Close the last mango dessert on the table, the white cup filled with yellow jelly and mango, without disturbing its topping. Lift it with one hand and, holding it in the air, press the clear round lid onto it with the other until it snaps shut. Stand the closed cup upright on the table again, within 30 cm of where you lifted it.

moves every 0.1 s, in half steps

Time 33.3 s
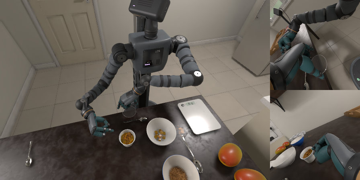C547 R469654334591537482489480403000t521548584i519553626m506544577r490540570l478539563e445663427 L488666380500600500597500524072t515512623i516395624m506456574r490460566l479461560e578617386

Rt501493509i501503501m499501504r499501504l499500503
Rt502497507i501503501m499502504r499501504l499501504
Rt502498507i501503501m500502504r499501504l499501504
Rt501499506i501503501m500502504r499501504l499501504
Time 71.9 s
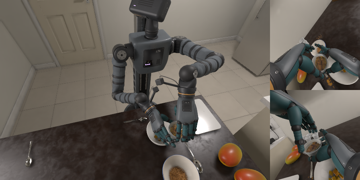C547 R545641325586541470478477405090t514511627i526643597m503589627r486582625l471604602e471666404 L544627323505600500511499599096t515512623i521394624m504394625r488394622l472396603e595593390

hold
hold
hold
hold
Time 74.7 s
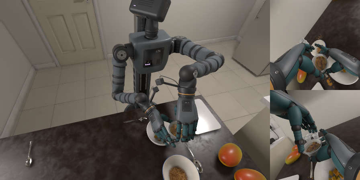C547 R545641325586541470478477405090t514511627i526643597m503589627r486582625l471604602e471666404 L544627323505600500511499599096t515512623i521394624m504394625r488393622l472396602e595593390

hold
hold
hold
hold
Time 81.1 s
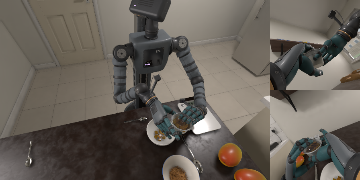C547 R545624325586541470478477405090t514512627i526643597m503589627r486582625l471604602e475661393 L546625326425505434504600504078t515500624i521406626m504407625r488405622l473412609e603653419

Lt500495500i500503500m500505500l500502500
Lt500495500i500503500m500505500r500505500l500494498
Lt500495500i500503500m500505500r500505500
Lt500495500i501503500m500505500r500505500l499494498
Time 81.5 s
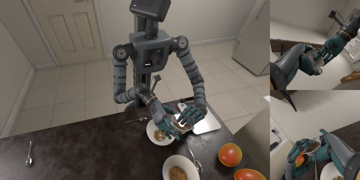C547 R545624325586541470478477405090t514511627i526643597m503589627r486582625l471604602e475661393 L546625326425505434504600504067t515494624i520410626m504413625r488411622l473413610e603653419

Lt500495500i501503500m500505500r500505500
Lt500495500i500503500m499500500r500505500
Lt500495500i500504500m500499500r500505500
Lt500496500i500504500r500505500
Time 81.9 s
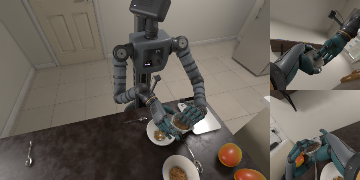C547 R545624325586541470478477405090t514511627i526643597m503589627r486582625l471604602e475661393 L546625326425505434504600504059t515488624i521413626m504415625r488416622l473413610e603653419

Lt500496500i500504500r499500500
Lt500496500i500504500r500499500
Lt500501500i500499500r500500499
Lt500491499i500505500m500503500r500502500
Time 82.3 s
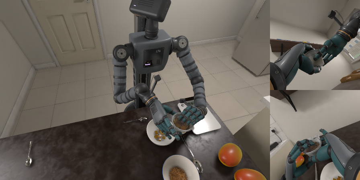C547 R545624325586541470478477405090t514511627i526643597m503589627r486582625l471604602e475661393 L546625326425505434504600504055t515486624i521416626m504415625r488416622l473413610e603653419

Lt502476495i499513499m500507499r500504500l499498499
Lt503461488i499522497m500511498r500506500l500499500
Lt504457485i499525495m500513497
Lm500514497
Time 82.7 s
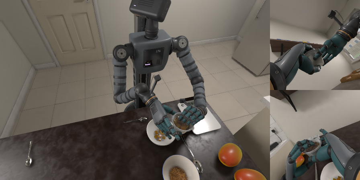C547 R545624325586541471478477405090t515511627i526643597m503589627r486581625l471604602e475661393 L546625326426505433504600504050t516482624i521417626m504417625r487417622l473413610e603653419

Lt504458485i500526495l500499500
Lt504458484i500526495m500515497r501506499
Lt504457484i500527495
Lm501516498
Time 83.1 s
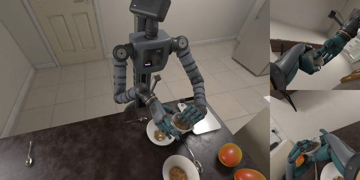C547 R545624325586541471478477405091t515511627i526643597m503590627r486582625l471604602e475661393 L546625326426505434504600504049t516482624i521417625m504417625r488418621l473412610e603653419

hold
Lt504456483m501516497
Li499527495
hold
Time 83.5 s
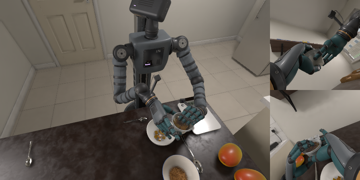C547 R545624325586541470478477405091t515511627i526643597m503590627r486582625l471605602e475661393 L547625326425505434504600504049t516482624i521418625m504418625r488418621l473412610e603653419

hold
hold
hold
hold
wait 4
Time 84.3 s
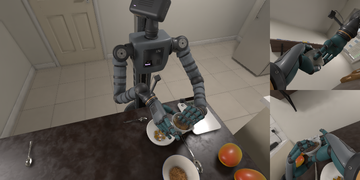C547 R545624325586541471478477405091t515511627i526643597m503590627r486582625l471605602e475661393 L547625326425505434504600504049t516482624i520418625m504418625r488418621l473412610e603653419

hold
hold
hold
hold
hold
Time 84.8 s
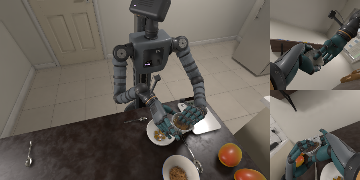C547 R545624325586541471478477405091t515511627i526643597m503590627r486582625l471605602e475661393 L547625326425505434504600504049t516482624i520418625m504418625r488418621l473412610e603653419

hold
hold
hold
hold
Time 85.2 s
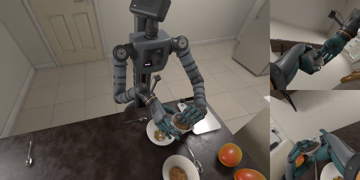C547 R545624325586541471478477405091t515511627i526643597m503590627r486582625l471605602e475661393 L547625326425505434504600504049t516482624i520418625m504418625r488418621l473412610e603653419

hold
hold
hold
hold
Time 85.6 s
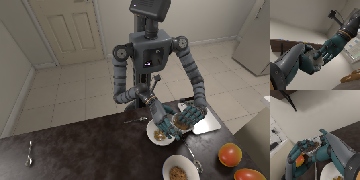C547 R545624325586541471478477405091t515511627i526643597m503590627r486582625l471605602e475661393 L547625326425505434504600504049t516482624i520418625m504418625r488418621l473412610e603653419

hold
hold
hold
hold
hold
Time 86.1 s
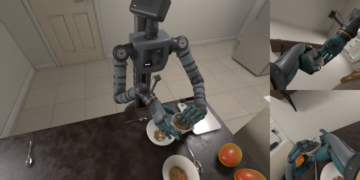C547 R545624325586541471478477405091t515511627i526643597m503590627r486582625l471605602e475661393 L547625326425505434504600504049t516482624i520418625m504418625r488418621l473412610e603653419

hold
hold
hold
hold
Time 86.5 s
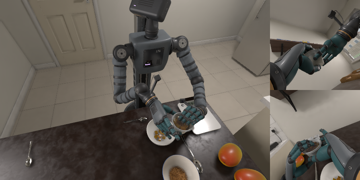C547 R545624325586541471478477405091t515511627i526643597m503590627r486582625l471605602e475661393 L547625326425505434504600504049t516482624i520418625m504418625r488418621l473412610e603653419

hold
hold
hold
hold
hold
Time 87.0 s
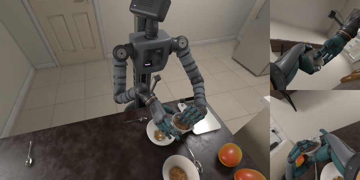C547 R545624325586541471478477405091t515511627i526643597m503590627r486582625l471605602e475661393 L547625326425505434504600504049t516482624i520418625m504418625r488418621l473412610e603653419

L498498502
hold
hold
L498498502
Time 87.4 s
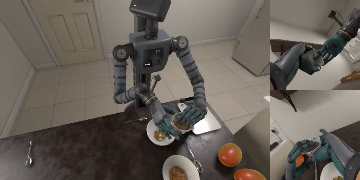C547 R545624325586541470478477405091t515511627i526643597m503590627r486582625l471605602e475661393 L546625326426505434504600504049t516482624i520418625m504418625r488418621l473412610e603653419

hold
hold
hold
hold
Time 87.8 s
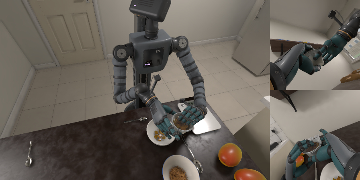C547 R545624325586541470478477405091t515511627i526643597m503590627r486582625l471605602e475661393 L546625326426505434504600504049t516482624i520418625m504418625r488418621l473412610e603653419

hold
hold
hold
hold
hold
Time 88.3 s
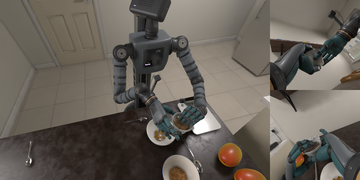C547 R545624325586541470478477405091t515511627i526643597m503590627r486582625l471605602e475661393 L546625326425505434504600504049t516482624i520418625m504418625r488418621l473412610e603653419

hold
hold
hold
hold
